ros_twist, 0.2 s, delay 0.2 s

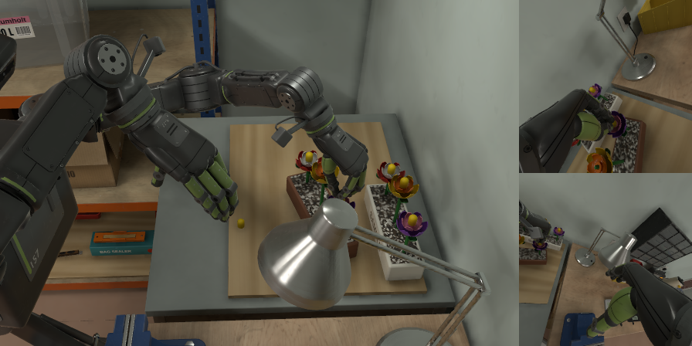R 401 -50 396, 0 1 -100, 97 -25 0, 96, tips 15 -12 123, 21 106 124, 4 106 125, -13 107 122, -28 104 102. L 623 176 185, 0 0 -100, -92 39 0, 0, tips 15 -41 125, 24 -50 125, 6 -50 125, -10 -40 66, -21 -39 59. Base. Camera 567 -610 998, -9 71 -70, 99 13 0

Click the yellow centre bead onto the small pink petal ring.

right_twist: {linear: {x: 0.000, y: 0.000, z: 0.000}, angular: {x: 0.00, y: 0.00, z: 0.00}}
right_gripper: {position: 0.096}
right_thumb: {thumb_x: 0.000, thumb_y: 0.000, thumb_z: 0.000}
right_index: {index_x: 0.000, index_y: 0.000, index_z: 0.000}
right_middle: {middle_x: 0.000, middle_y: 0.000, middle_z: 0.000}
right_ring: {ring_x: 0.000, ring_y: 0.000, ring_z: 0.000}
right_little: {little_x: 0.000, little_y: 0.000, little_z: 0.000}
left_twist: {linear: {x: -0.002, y: -0.003, z: -0.027}, angular: {x: 0.00, y: 0.00, z: 0.00}}
left_gripper: {position: 0.000}
left_thumb: {thumb_x: -0.004, thumb_y: 0.019, thumb_z: 0.004}
left_index: {index_x: 0.001, index_y: -0.008, index_z: 0.001}
left_middle: {middle_x: 0.000, middle_y: -0.010, middle_z: 0.002}
left_ring: {ring_x: 0.000, ring_y: 0.000, ring_z: -0.006}
left_little: {little_x: 0.000, little_y: 0.000, little_z: -0.005}
cmd_vel: {linear: {x: 0.000, y: 0.000}, angular: {z: 0.00}}
